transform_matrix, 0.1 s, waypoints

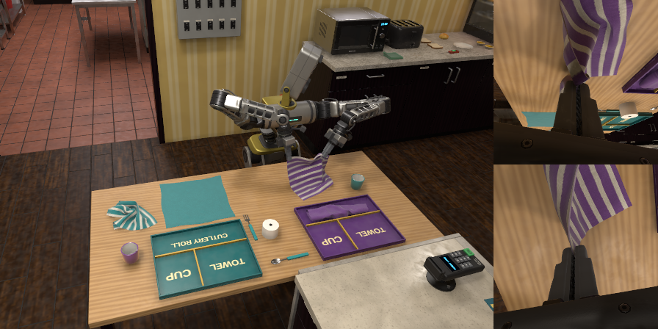R 359 -111 150, 18 18 -97, 98 -1 18, 2. L 359 77 136, 15 -55 -82, 98 0 18, 2. Base. Camera 1708 -798 1178, -77 27 -58, 30 95 4
right matrix: -0.024 0.983 0.181 0.359 0.984 -0.008 0.178 -0.111 0.176 0.182 -0.967 0.150; gripper: 0.002
left matrix: 0.103 0.983 0.149 0.359 0.834 -0.004 -0.552 0.077 -0.543 0.181 -0.820 0.136; gripper: 0.002
base: 0.000 0.000 0.000

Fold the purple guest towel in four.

right matrix: -0.024 0.983 0.179 0.337 0.984 -0.008 0.177 -0.114 0.176 0.181 -0.968 0.140; gripper: 0.003
left matrix: 0.106 0.985 0.137 0.343 0.824 -0.010 -0.567 0.077 -0.557 0.173 -0.813 0.131; gripper: 0.003
